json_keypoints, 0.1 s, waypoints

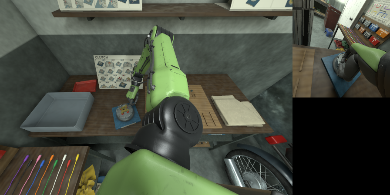R 325 -407 110, -9 13 -99, 13 98 12, 2, tips 18 34 107, 19 56 108, 6 45 63, -11 43 56. Base. Head -66 52. Camera 81 -70 705, 25 -56 -79, -91 -41 0
{"arm": {"points": [336.3, -423.0, 228.3, 323.7, -417.6, 108.6, 326.6, -396.2, 111.2], "thumb": [17.7, 33.9, 106.6], "index": [18.6, 56.1, 108.3], "middle": [6.3, 45.1, 62.9], "ring": [-10.8, 42.8, 55.8]}, "base": [0.0, 0.0, 0.000], "head": [-1.153, 0.909]}

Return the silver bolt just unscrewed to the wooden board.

{"arm": {"points": [294.0, -496.4, 204.3, 281.1, -491.2, 84.7, 289.5, -472.7, 86.3], "thumb": [18.3, 37.3, 104.4], "index": [19.0, 51.3, 105.3], "middle": [6.4, 45.1, 62.8]}, "base": [-0.1, 0.0, 0.000], "head": [-1.146, 0.909]}
